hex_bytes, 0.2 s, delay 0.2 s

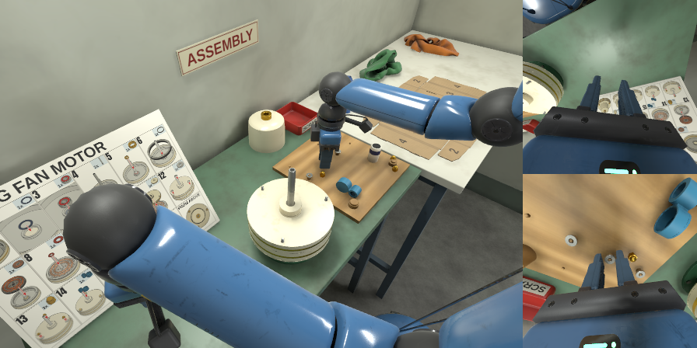R 158 584 634, 0 100 0, -7 0 -100, 24. L -150 442 192, -4 99 14, -96 0 -27, 34. Base. Camera 618, -2 71 71, 100 3 0

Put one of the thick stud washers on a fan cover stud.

7FD8057CF800800800FFF800800800800800800A3F800800800
